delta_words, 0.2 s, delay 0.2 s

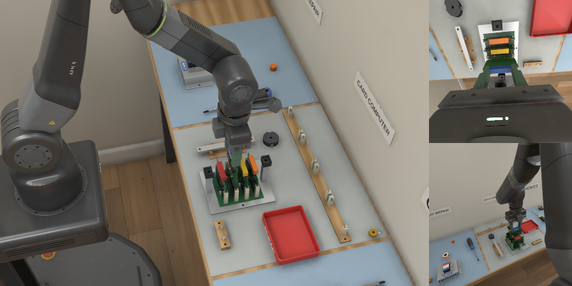R 44 976 774, 0 100 0, 24 0 -97, 47. Base. Camera 1121, 0 77 63, 100 0 0

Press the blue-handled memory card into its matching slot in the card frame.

R left 1 down 29 near 1 tipaway 0 close 10 B500500500
